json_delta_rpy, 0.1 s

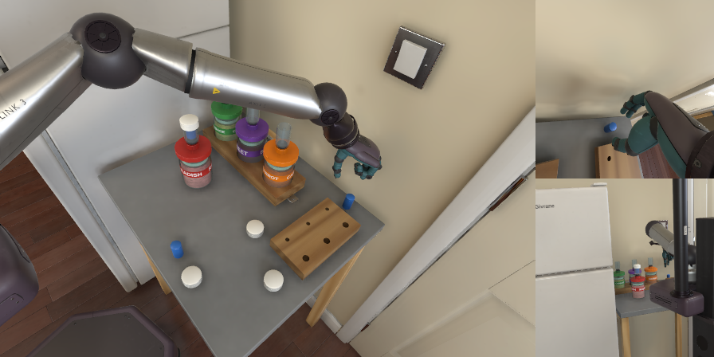R 706 -385 123, 1 1 -100, 66 -75 0, 47, tips 15 16 125, 23 78 125, 6 78 125, -10 40 66, -21 39 60. Camera 171 -468 630, 58 34 -74, 57 -82 7

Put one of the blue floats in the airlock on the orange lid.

{"arm": {"position": {"x": 0.8, "y": -2.5, "z": -10.9}, "rotation": {"roll": 0.0, "pitch": 0.3, "yaw": -1.1}}}
